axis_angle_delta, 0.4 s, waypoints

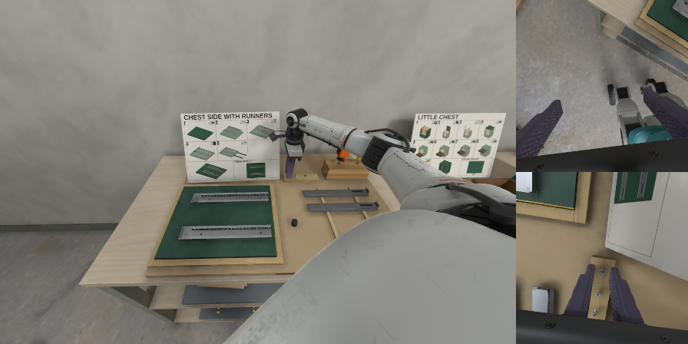R 504 -526 842, 0 0 -100, 79 -61 0, 24. L 330 240 1146, 0 0 -100, 0 -100 0, 128. Base. Head -39 41. Camera 136 -53 1361, 59 -47 -66, -63 -78 0

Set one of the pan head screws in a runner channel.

right position: 0.0 0.0 -0.6; gripper: 0.0
left position: 0.0 0.0 0.0
base: 0.0 0.0 0.0
